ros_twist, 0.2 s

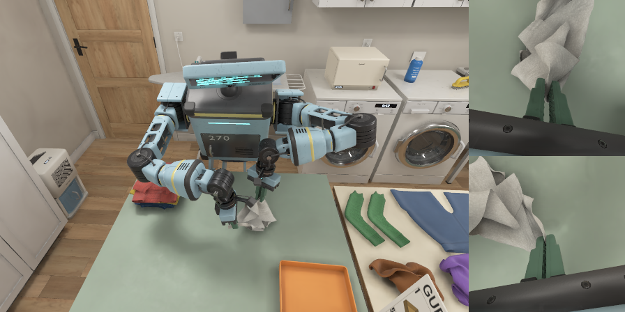R 500 45 92, -2 20 -98, 100 2 -2, 2. L 385 134 113, 12 -9 -99, -54 -84 1, 8. Base. Camera 1082 93 869, -78 -6 -62, -7 100 -1

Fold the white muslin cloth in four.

right_twist: {linear: {x: 0.023, y: -0.066, z: 0.106}, angular: {x: 0.06, y: -0.07, z: -0.04}}
right_gripper: {position: 0.000}
left_twist: {linear: {x: 0.084, y: 0.033, z: 0.093}, angular: {x: -0.08, y: -0.04, z: -0.60}}
left_gripper: {position: 0.004}
cmd_vel: {linear: {x: 0.000, y: 0.000}, angular: {z: 0.00}}
